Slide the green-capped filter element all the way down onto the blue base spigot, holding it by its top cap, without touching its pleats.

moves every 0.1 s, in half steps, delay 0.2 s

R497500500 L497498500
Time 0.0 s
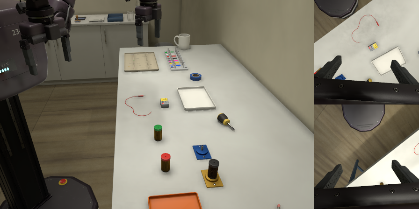C531 R426573427500600499551500586110e361491380 L494577501500600500551500586110e430502543

hold
L499498499499502499500
R496498499 L499496499494504497500
L501496499491506497500
L504496499489510494500
L507494499486512494500
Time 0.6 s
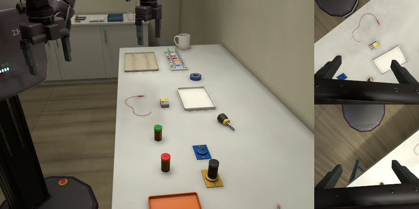C531 R426573427500600500551501586110e361491380 L494576501501600497553502585110e430503544

L507494499482514493500
L510494496479518490500
L511494491477520489500
L513494487476520487500
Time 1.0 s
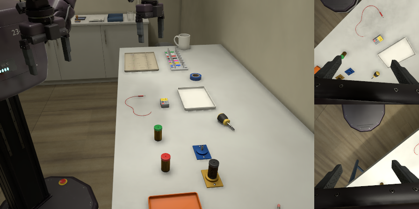C531 R426573427500600500551501586110e361491380 L496576500505599484562509578110e428507551

L514494486474518486500e502556544
L513496484473518485500
L513500482472516486500
L513506479473512490500
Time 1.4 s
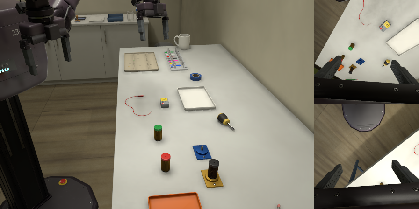C531 R425573427500600500551500586110e361492380 L500575498510593465574517565110e427517560

L510514476473506496500e517570528
L507520473473500502500e521576524
L505530469476496507500e524574515
L500538463479492516500e530572507
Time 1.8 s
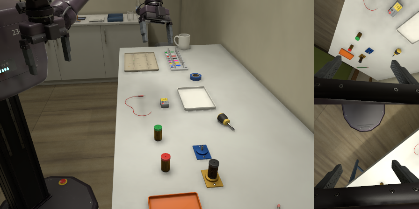C531 R425573427500600500551500586110e361491380 L503577493512582445579526555110e429532568

L494542455482492521500e535566498
L490544445485492524500e540562491
L485544435489494526500e548558483
L481540425493498524500e552550473
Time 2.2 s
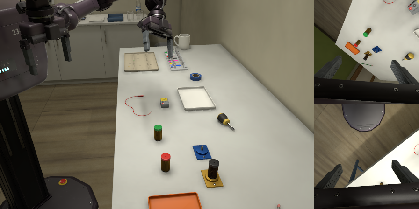C531 R426573427500600499551501586110e361491380 L503586484505574433572544554110e435548570

L477538421497500523500e552542467
L471534418502502521500e555532461
L467526417504506518500e555518456
L465522418509506514500e555506450
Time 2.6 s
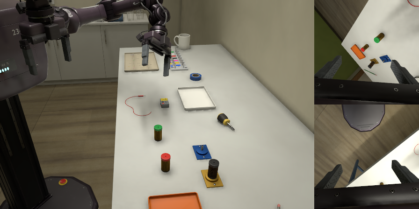C531 R426573427500600499551501586110e361491380 L499596467492571430561559553110e446559565

L464520422513506513500e555498444
L464520431517506508500e552484444
L468518441518504504500e542474446
L473516451521502501500e538468442
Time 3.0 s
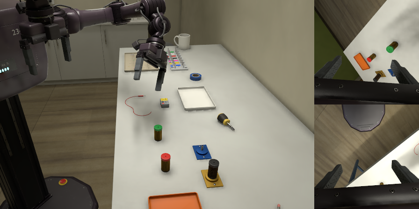C531 R426573427500600499551501586110e361491380 L492601450481575436557561555110e458561554

L477514461524502496500e535464442
L484512473524500493500e525454446
L491512483525498491500e519450452
L500508492525496488500e514446452
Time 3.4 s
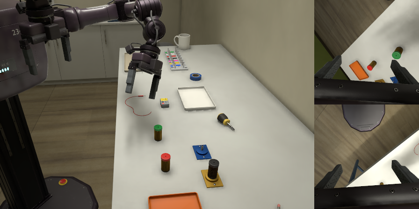C531 R426573427500600499551501586110e361491380 L487605439480585450558551563110e467554542

L506504497524494487500e508446455
L511502503523492486500e503448460
L516498510523492483500e500450463
L520494514520492483500e496452468
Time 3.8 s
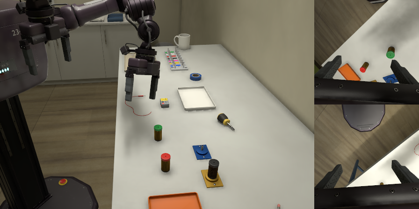C531 R426573427500600499551501586110e361492380 L488607438488593465559535573110e470542532

L521492515518490484500e491452472
L521490518515490484500e491460475
L520488517514492486500e491466477
L517490517511492489500e491470480
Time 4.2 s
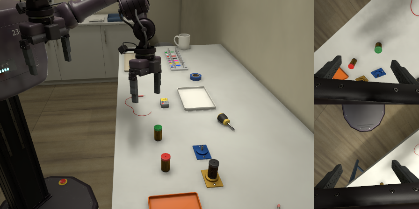C531 R426573427500600499551501586110e361491380 L493606441502598480557516581110e468531525

L516490515510494490500e491476486
L511490511506494491500e493482487
L507492507504496493500
L503494503
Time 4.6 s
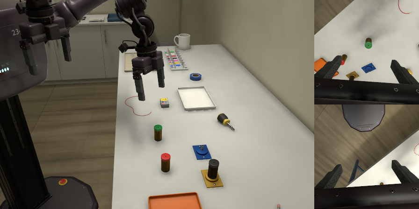C531 R426573427500600499551501586110e361491380 L497604445512599489553503585110e466525522

hold
hold
hold
hold
hold
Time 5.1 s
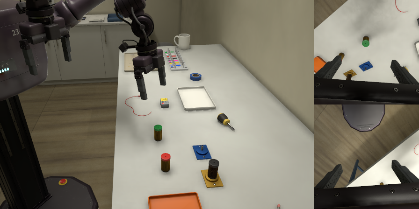C531 R426573427500600499551501586110e361491380 L499603446515598491552500586110e465523522

L494498500
hold
L496496499
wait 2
L500508497
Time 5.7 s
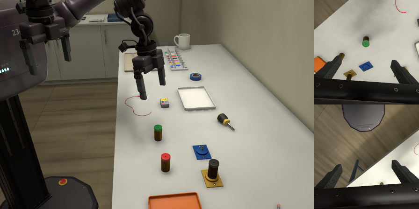C531 R426573427500600499551501586110e361491380 L499603446515598491552500586110e465523522

L501520496500500500460
L504536493500498500460
L508552489500498500460
L508564489e517520474
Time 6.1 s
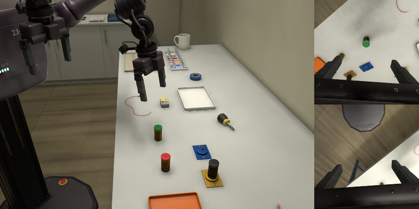C531 R425573427500600499551501586110e361491380 L499605445515598491552500586110e466524521

L506566491e518530479
L504558493501500499460e521542487
L503552497500500500473e517538491
L501540499
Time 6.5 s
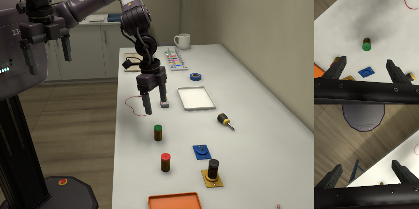C531 R426573427500600499551501586110e361491380 L501619443515599491551500586081e470529517

L497530500
L496520499
L497512500
L499504499
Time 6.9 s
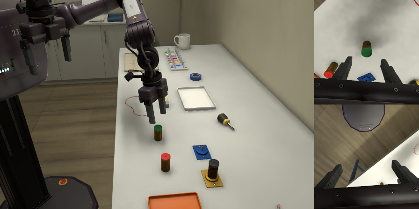C531 R426573427500600499551501586110e361491380 L502629442514599491551500586056e472535516

hold
hold
hold
L497504500501500499487
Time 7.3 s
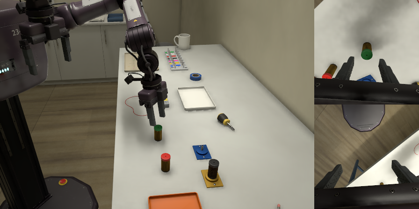C531 R426573427500600499551501586110e361491380 L502631442514599491551500586054e473536515

L497512500e506516497
L497520500e508526500
L500526500
L499524499499502499500
L496518499
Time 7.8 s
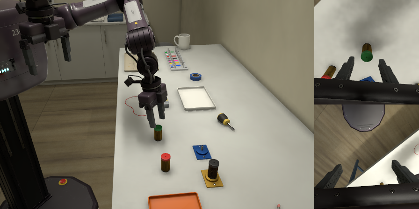C531 R425573427500600499551501586110e361491380 L502634442515599492551500586047e474539515

L497510500
L497506500
L497502500
hold
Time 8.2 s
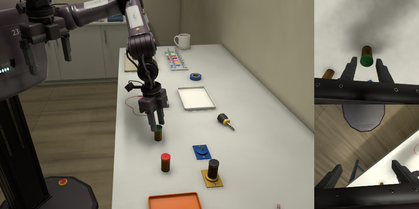C531 R426573427500600499551501586110e361491380 L502638442515598491552500586041e474542515

hold
L497498500500500500460
hold
hold
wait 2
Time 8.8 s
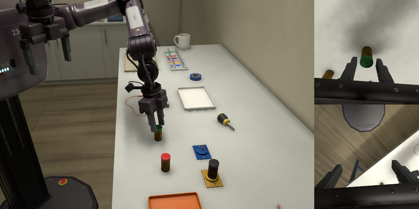C531 R426573427500600499551501586110e361491380 L502639442515598491552500586041e474542515

hold
L497494500
L499486499
L504476496
L514466491
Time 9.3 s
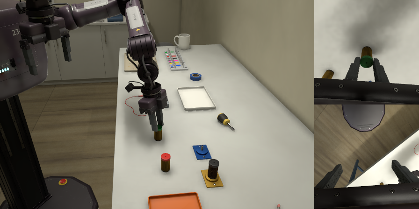C531 R426573427500600499551501586110e361491380 L502638442515598491552500586029e474542515

L530460484
L546460476
L559466468
L565476466e501492439
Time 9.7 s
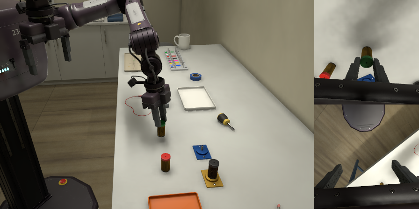C531 R425573427500600499551501586110e361491380 L505633441515598491552500586029e474540514

L565484466
L563488467
L559494471
L554498474
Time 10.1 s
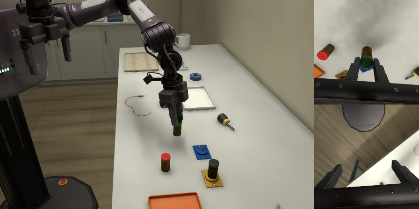C531 R426573427500600499551501586110e361491380 L521626433515599491552500586029e474538502

L545502477
L537504480
L531506483
L523508489
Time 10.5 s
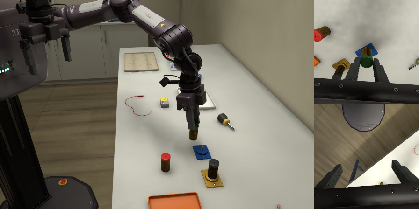C531 R426573427500600499551501586110e361491380 L532626428515599491552500586029e473542488

L513508493
L504506496
L500504500
hold
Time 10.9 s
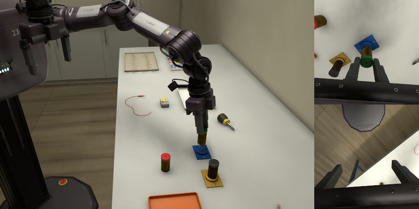C531 R426573427500600499551501586110e361491380 L539628424515598491552500586029e472546479

L496498501
hold
L496498501
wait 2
L494498503
hold
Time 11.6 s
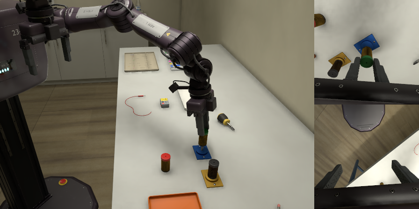C531 R425573427500600500551501586110e361491380 L540629424515598491552500586029e472547479

hold
L496498501
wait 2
L497502500
L499504496501500501500
L497504497
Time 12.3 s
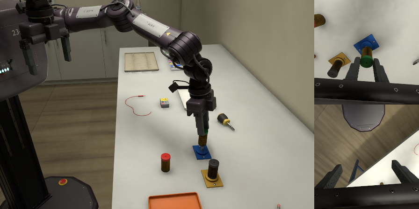C531 R426573427500600500551501586110e361491380 L539629424515598491552500586029e472547479

L497504500
L497506503
L494506503
L494506503
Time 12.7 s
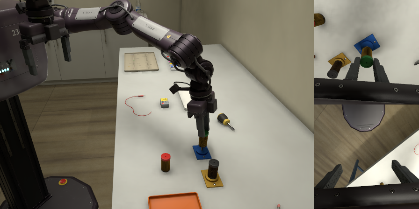C531 R425573427500600500551501586110e361491380 L540630423514599492552500586029e471548476

L496508501
L496508501
L496506501
L496506501
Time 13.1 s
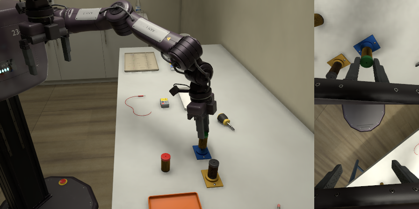C531 R425573427500600499551501586110e361491380 L540632424514599491552500586029e472549477

L496506501
L496506501
L496508501
L496508501
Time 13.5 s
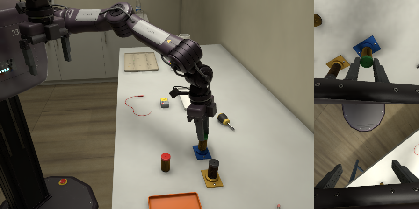C531 R425573427500600500551501586110e361491380 L540634424514599492552500586029e472550476

L496506501
hold
hold
hold
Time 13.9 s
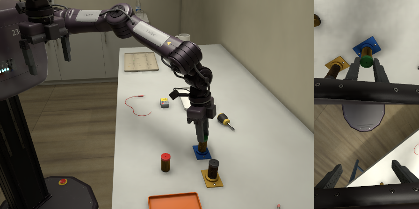C531 R425573427500600499551501586110e361491380 L540635424514599492552500586029e472551476

L496502501
L496500501500500500514
hold
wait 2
L496496501500500500538
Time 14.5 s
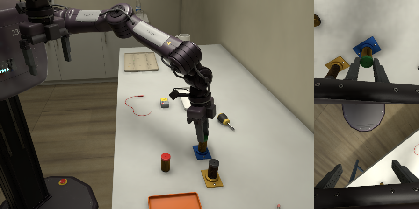C531 R425573427500600500551501586110e361491380 L540635424515599491552500586029e472551476

L494488503
L494480503
L493470504
L489458506
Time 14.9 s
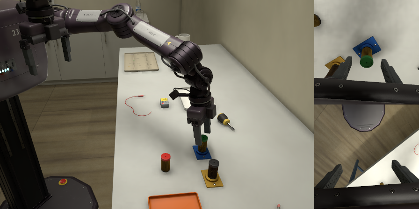C531 R426573427500600500551501586110e361491380 L540635424514599491552500586071e472551477

L483444509
L476438513
L475444514
L476456513
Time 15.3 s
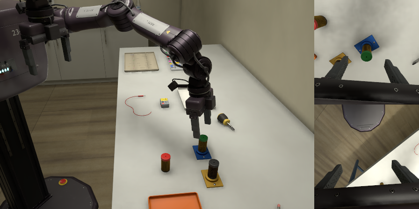C531 R426573427500600500551501586110e361491380 L538626425515599491552500586081e472545480

L480472509
L487484507
L492492503
hold
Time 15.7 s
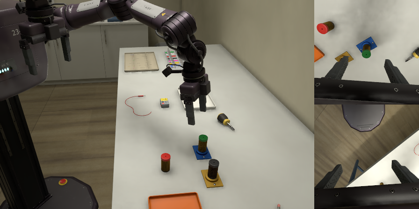C531 R425573427500600499551501586110e361491380 L534616427515599491552500586081e472539487

hold
hold
hold
hold
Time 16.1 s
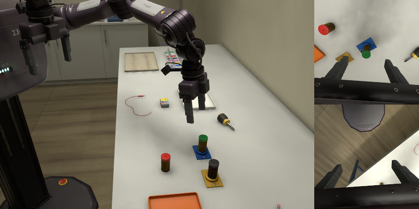C531 R426573427500600500551501586110e361491380 L533616427514599491552500586081e472538488

L497498500
hold
hold
hold
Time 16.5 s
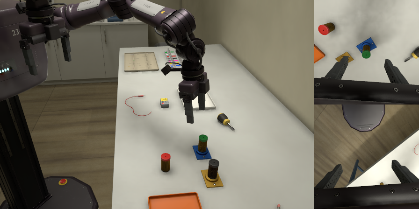C531 R425573427500600499551501586110e361491380 L533616428514599491552500586081e472538488

hold
hold
hold
hold
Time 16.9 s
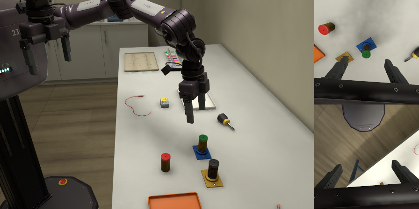C531 R425573427500600499551501586110e361491380 L533616427514599491552500586081e472538488

done
